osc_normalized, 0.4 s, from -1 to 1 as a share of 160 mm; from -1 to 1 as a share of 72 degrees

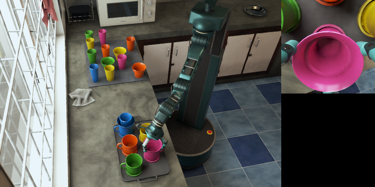R 724 -1 117, 3 -3 -100, -95 32 -4, 90, tips 0 -57 152, 45 26 152, -45 26 152. Base. Camera 1561 351 1375, -64 -33 -69, -47 88 1

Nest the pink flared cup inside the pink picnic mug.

[0.001, 0.000, 0.015, 0.001, -0.002, 0.000, -0.28, 0.000, -0.079, 0.003, 0.071, 0.070, 0.006, -0.071, 0.070, 0.006, 0.000, 0.000, 0.000]
